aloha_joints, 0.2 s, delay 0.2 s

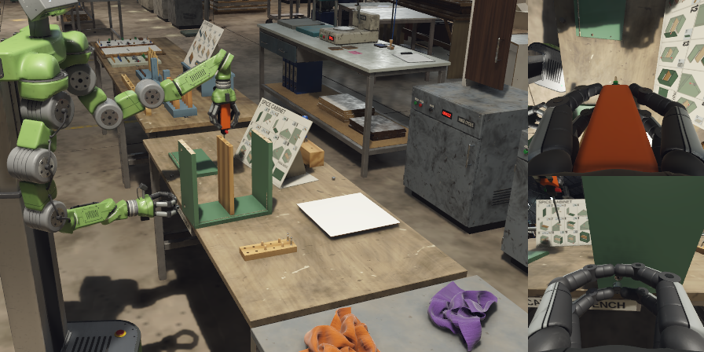R joints -64 -33 28 79 64 51 6, 411 84 58, 93 36 -5, 36 -93 0, 0, tips 18 -8 130, 18 5 130, -18 13 130, -18 -11 131. L joints 20 31 67 17 114 155 -64, 590 381 259, 0 0 -100, 93 37 0, 35, tips 20 24 145, 18 -26 146, -18 -25 146, -18 26 146. Torso joints 714. Base. Camera 606 -1907 988, 6 92 -39, 100 -6 0
[0.345, 0.542, 1.166, 0.303, 1.994, 2.698, -1.115, 0.28, 0.020, 0.024, 0.145, 0.018, -0.026, 0.146, -0.018, -0.025, 0.146, -0.018, 0.026, 0.146, -1.112, -0.575, 0.485, 1.386, 1.116, 0.894, 0.113, 0.00, 0.018, -0.008, 0.130, 0.018, 0.005, 0.130, -0.018, 0.013, 0.130, -0.018, -0.011, 0.131, 0.714, 0.000, 0.000, 0.000]

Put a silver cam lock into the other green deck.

[0.345, 0.542, 1.170, 0.300, 1.991, 2.701, -1.117, 0.16, 0.018, -0.007, 0.130, 0.017, 0.018, 0.123, -0.019, 0.018, 0.123, -0.019, -0.017, 0.124, -1.059, -0.527, 0.468, 1.355, 1.073, 0.859, 0.157, 0.00, 0.018, -0.007, 0.130, 0.018, 0.003, 0.129, -0.018, 0.010, 0.129, -0.018, -0.007, 0.129, 0.714, 0.000, 0.000, 0.000]
